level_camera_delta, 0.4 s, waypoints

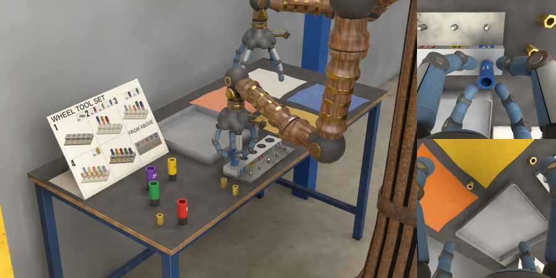R 193 928 2306, 0 100 0, -63 0 -78, 195, tips 0 -110 179, 109 0 179, 0 109 179, -109 0 179. L 91 1081 1918, 0 100 0, 13 0 -99, 50, tips 0 35 179, 35 0 179, 0 -35 179, -34 0 178. Base. Camera 1166, 0 47 88, 100 0 0

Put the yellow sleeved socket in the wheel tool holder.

R500500500500500500500 L495462499500500500502t500501500i501500500m500500500r500500500 B500500500
